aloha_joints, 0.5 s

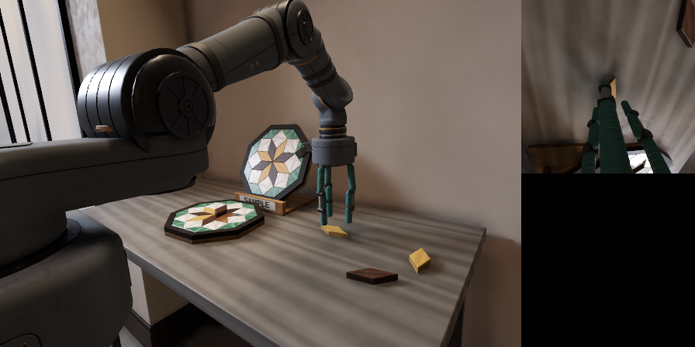R joints 11 -19 59 64 -18 67 31, 689 33 48, 0 0 -100, -67 -74 0, 56. Torso joints 768. Base. Camera 70 -322 317, 70 68 -21, 69 -72 -6
[0.192, -0.326, 1.036, 1.116, -0.318, 1.161, 0.550, 0.44, 0.768, 0.000, 0.000, 0.000]

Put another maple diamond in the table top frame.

[0.201, -0.336, 1.068, 1.142, -0.291, 1.080, 0.584, 0.44, 0.768, 0.000, 0.000, 0.000]
